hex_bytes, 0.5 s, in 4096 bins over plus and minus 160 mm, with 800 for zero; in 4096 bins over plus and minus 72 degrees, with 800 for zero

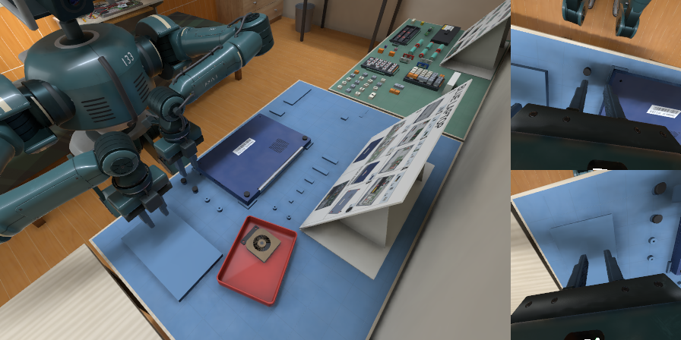R -246 524 315, 0 100 0, 64 0 77, 30. L -201 536 473, 0 100 0, 64 0 77, 30. Base. Camera 594, -3 76 65, 100 3 0

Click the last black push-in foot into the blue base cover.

800800800800800800BA287773D97F800800800BB1800800800
